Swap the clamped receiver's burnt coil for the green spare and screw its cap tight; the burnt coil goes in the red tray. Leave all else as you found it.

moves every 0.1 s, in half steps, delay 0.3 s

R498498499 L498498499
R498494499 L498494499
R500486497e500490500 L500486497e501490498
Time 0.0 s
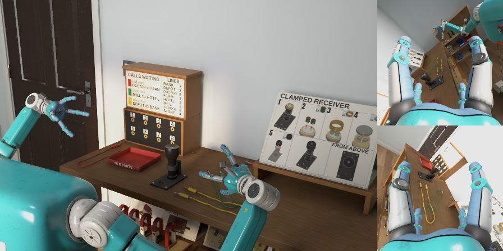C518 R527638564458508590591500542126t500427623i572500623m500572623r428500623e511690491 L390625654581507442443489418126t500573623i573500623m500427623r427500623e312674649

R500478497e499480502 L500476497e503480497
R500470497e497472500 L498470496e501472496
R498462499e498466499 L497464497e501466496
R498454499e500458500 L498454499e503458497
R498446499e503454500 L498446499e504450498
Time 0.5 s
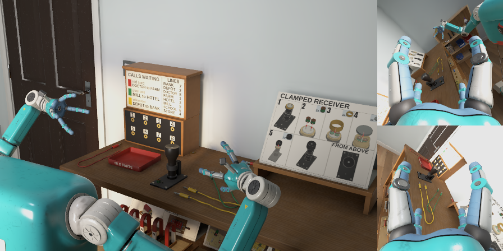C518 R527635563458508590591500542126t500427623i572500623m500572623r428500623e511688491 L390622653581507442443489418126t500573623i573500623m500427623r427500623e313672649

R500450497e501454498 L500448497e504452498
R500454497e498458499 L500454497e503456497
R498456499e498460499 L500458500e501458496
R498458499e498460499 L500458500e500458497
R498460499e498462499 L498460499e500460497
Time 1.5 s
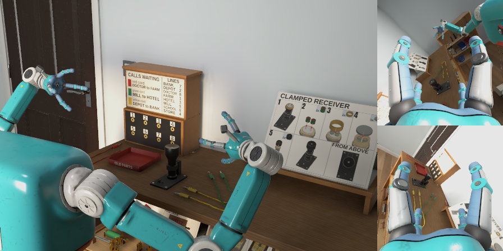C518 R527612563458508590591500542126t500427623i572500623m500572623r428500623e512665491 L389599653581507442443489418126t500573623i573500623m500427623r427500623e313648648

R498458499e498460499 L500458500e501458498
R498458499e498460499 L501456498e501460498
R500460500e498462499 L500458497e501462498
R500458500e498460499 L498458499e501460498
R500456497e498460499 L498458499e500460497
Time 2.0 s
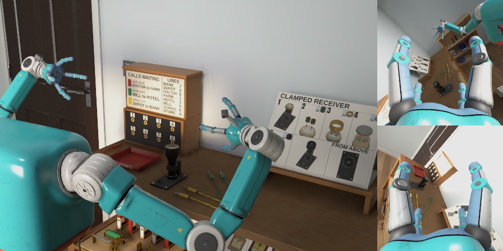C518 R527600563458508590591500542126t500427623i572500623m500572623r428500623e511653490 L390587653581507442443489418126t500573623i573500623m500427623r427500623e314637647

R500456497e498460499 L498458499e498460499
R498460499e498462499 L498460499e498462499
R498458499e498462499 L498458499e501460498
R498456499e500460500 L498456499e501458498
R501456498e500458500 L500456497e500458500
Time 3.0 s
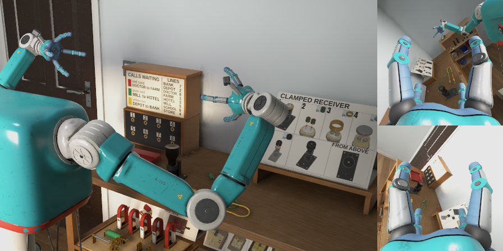C518 R527578563458508590591500542126t500427623i572500623m500572623r428500623e511631490 L390565653581507442443489418126t500573623i573500623m500427623r427500623e314614646

Re498496499
hold
hold
hold
E502503
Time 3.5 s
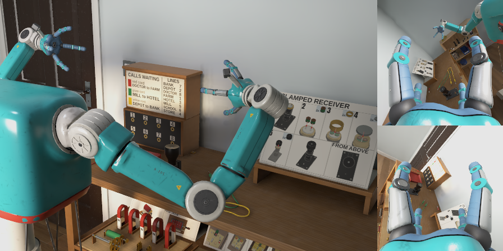C518 R527574564458508590591500542126t500427623i572500623m500572623r428500623e510625489 L390561654581507442443489418126t500573623i573500623m500427623r427500623e314609646

L500496497 E515521
E535551
E557583
E571603
E572604
R499496498 E559585
E536552
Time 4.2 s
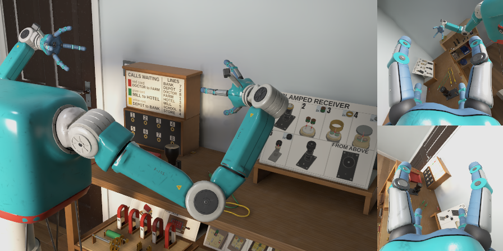C518 R527574564458508590591500542126t500427623i572500623m500572623r428500623e510625489 L390561654581507442443489418126t500573623i573500623m500427623r427500623e314608646

hold
hold
hold
hold
hold
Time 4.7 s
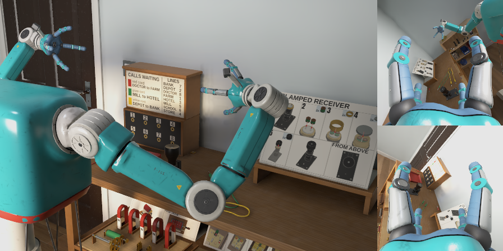C518 R527574564458508590591500542126t500427623i572500623m500572623r428500623e510625489 L390561654581507442443489418126t500573623i573500623m500427623r427500623e314608646

hold
B501500499
B508500496
B521500490
B534499482
B544499476
B552499472
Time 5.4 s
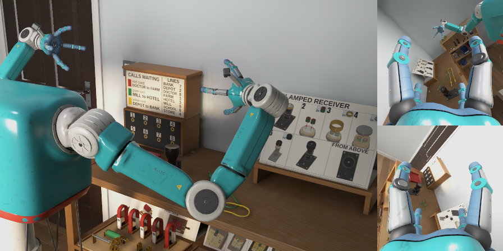C518 R527574564458508590591500542126t500427623i572500623m500572623r428500623e511625491 L390560654581507442443490418126t500573623i573500623m500427623r427500623e315608647

R498496496 B558498470
B560497472
R504500502 B558497476
L503498501 B552497480
B544496486
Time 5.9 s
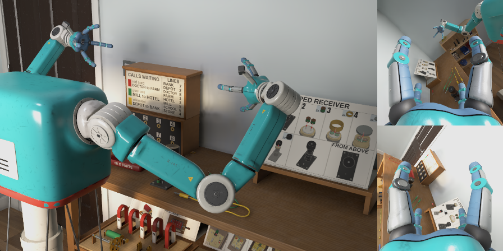C518 R540574572465508593594500535126t500427623i572500623m500572623r428500623e519625501 L410561673577507436437489423126t500573623i573500623m500427623r427500623e338608675

B533495495
L493494490 B519495506
hold
hold
hold
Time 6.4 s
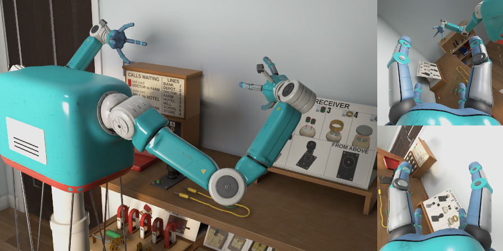C518 R558574578477508597597500523126t500427623i572500623m500572623r428500623e526625509 L442561695568507427428489432126t500573623i573500623m500427623r427500623e366608702

hold
hold
R500498503
hold
L498496497
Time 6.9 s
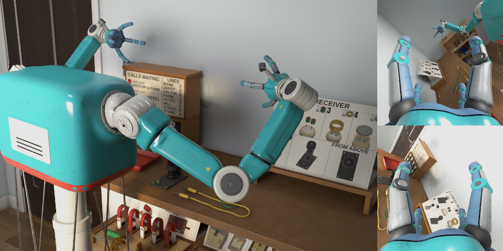C518 R559574583474508596597500526126t500427623i572500623m500572623r428500623e529625513 L439561696570507429430489430126t500573623i573500623m500427623r427500623e363608702

hold
hold
Li501500500r499500500 B500500500
Li506500497r494500497
Li512500494r488500494
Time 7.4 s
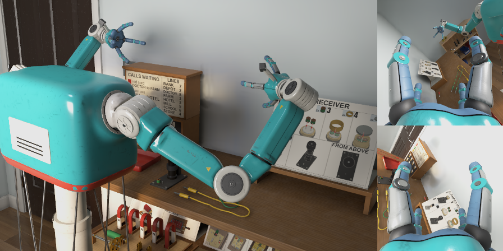C518 R559574583474508596597500526126t500427623i572500623m500572623r428500623e529625513 L439561696570507429430489430126t500573623i573500623m500427623r427500623e363608702

Li515500492r485500492
Li514500491r486500491
Li510500493r490500493
hold
Li505500496r495500496
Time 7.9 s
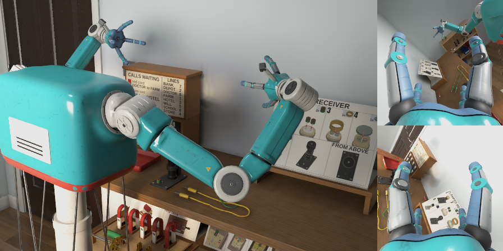C518 R559574583474508596597500526126t500427623i572500623m500572623r428500623e529625513 L439561696570507429430489430126t500573623i583500618m500427623r417500618e363608702

Li503500497r497500497
R496502505498500507500t500507500i494500500m500494500r506500500 L502506499502498503500t500493500i505500496m500507500r495500496
R489514523490498527500t500512500i488500500m500488500r512500500 L504526499513494510500t500488500m500512500
R481528544481496549500t500511500i489500500m500489500r511500500 L507548500523488521500t500488500m500512500
R472540566470494570500t500509499i490500499m500490499r510500499 L511570502533482528500t500491500m500511500
